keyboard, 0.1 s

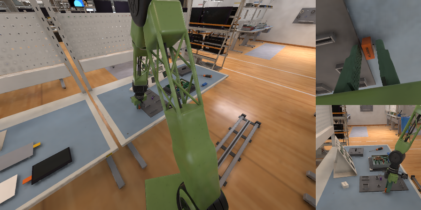R -159 607 649, -16 97 17, -74 0 -67, 26. Base. Camera 618, 0 66 75, 100 0 0

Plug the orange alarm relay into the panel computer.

> f1 x26
